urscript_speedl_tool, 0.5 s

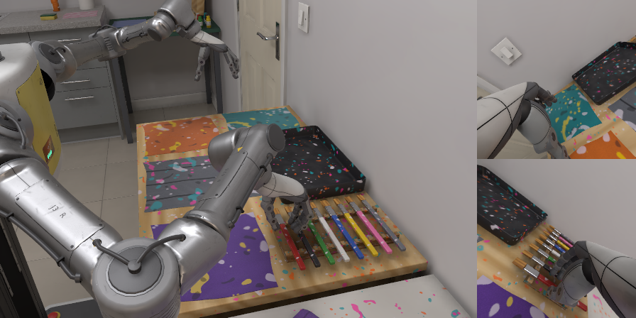R 78 575 723, 0 100 0, 98 0 21, 22, tips 16 32 134, 25 70 136, 6 70 135, -11 71 131. L -87 420 1284, 0 100 0, -97 0 -22, 104, tips 9 10 133, 25 -112 135, 7 -113 135, -11 -113 131. Base. Camera 1427, -2 49 87, 100 4 0

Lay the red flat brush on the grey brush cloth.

speedl(in_tool([-0.001, 0.000, 0.025, 0.00, 0.00, 0.02]), a=5) # right
rq_move(201) # right
set_thumb([0.000, 0.000, 0.000]) # right
set_index([0.000, 0.000, 0.000]) # right
set_middle([0.000, 0.000, 0.000]) # right
set_ring([0.000, 0.000, 0.000]) # right
speedl(in_tool([0.000, 0.000, 0.000, 0.00, 0.00, 0.00]), a=5) # left
rq_move(0) # left
set_thumb([0.000, 0.000, 0.000]) # left
set_index([0.000, 0.000, 0.000]) # left
set_middle([0.000, 0.000, 0.000]) # left
set_ring([0.000, 0.000, 0.000]) # left
set_base([0.000, 0.000, 0.000])
